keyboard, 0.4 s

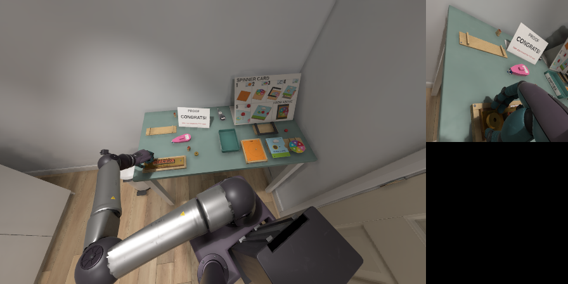R -364 744 366, 0 100 0, 49 0 87, 34, tips 15 22 125, 24 71 125, 6 71 125, -10 41 66, -21 40 59. Base. Head -32 56. Camera 790, 0 83 56, 100 0 0

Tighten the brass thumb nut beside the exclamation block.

> d1 r9 s2 q35 x1 little 0 -1 1
